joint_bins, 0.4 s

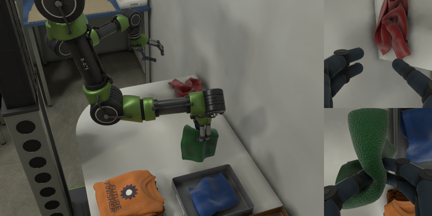R joints 12 6 89 40 -101 83, 491 -240 195, 0 0 -100, 0 -100 0, 6, tips 0 -11 142, 12 12 144, -12 12 145. L joints 22 -10 107 5 -90 -37, 488 306 224, 72 -20 -67, -65 17 -74, 39, tips 0 28 146, 12 -27 147, -12 -28 147. Torso joints 837. Base. Camera 61 -1103 1152, 23 72 -65, 95 -30 0

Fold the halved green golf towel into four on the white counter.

126 127 130 128 129 130 0 128 128 128 128 128 128 128 128 128 128 128 128 128 128 128 79 128 128 128 128 128 128 128 128 128 128 128 128 128
